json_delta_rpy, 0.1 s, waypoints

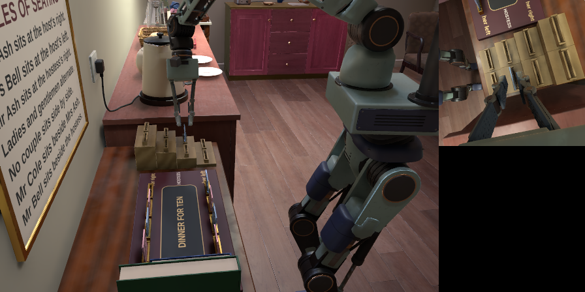R 531 -68 27, -5 38 -93, 99 14 0, 22. Base. Camera 400 979 483, 2 -89 -46, -100 -3 1

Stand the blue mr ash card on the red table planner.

{"arm": {"position": {"x": 0.0, "y": -1.0, "z": -19.0}, "rotation": {"roll": 0.4, "pitch": -0.1, "yaw": 0.5}}, "base": {"forward": 0.1, "left": 0.0, "turn_left": 0.0}}
